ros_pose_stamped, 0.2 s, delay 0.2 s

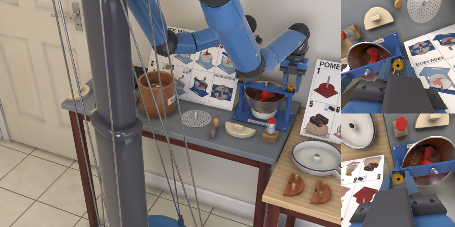R 588 -133 165, -1 0 -100, -43 90 0, 37. L 508 43 166, 0 1 -100, 11 99 0, 37. Base. Camera -722 -1023 1087, 52 65 -56, 77 -64 -3
right_pose: {position: {x: 0.5879, y: -0.1332, z: 0.1653}, orientation: {x: 0.221, y: -0.975, z: -0.001, w: 0.003}}
right_gripper: {position: 0.0368}
left_pose: {position: {x: 0.5082, y: 0.0433, z: 0.1656}, orientation: {x: -0.053, y: -0.999, z: -0.002, w: 0.001}}
left_gripper: {position: 0.0369}
base: {forward: 0.0000, left: 0.0000, turn_left: 0.000}

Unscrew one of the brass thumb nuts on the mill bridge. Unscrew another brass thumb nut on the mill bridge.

right_pose: {position: {x: 0.5883, y: -0.1331, z: 0.1652}, orientation: {x: 0.200, y: -0.980, z: -0.001, w: 0.003}}
right_gripper: {position: 0.0000}
left_pose: {position: {x: 0.5083, y: 0.0432, z: 0.1655}, orientation: {x: -0.071, y: -0.997, z: 0.001, w: -0.001}}
left_gripper: {position: 0.0000}
base: {forward: -0.0001, left: -0.0001, turn_left: 0.000}
